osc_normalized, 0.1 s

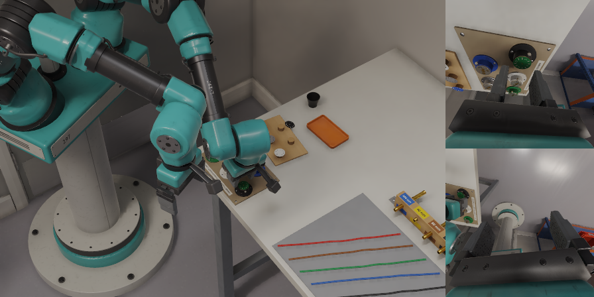R 675 -320 257, 0 0 -100, 0 -100 0, 94. L 668 -74 48, -24 11 -97, -43 -90 0, 37. Camera 1308 -1092 1499, -37 55 -75, 85 53 -3

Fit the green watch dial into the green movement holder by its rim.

[0.000, 0.000, 0.000, 0.000, 0.000, 0.000, -1.00, -0.001, 0.002, -0.019, 0.000, 0.000, 0.000, 0.20]
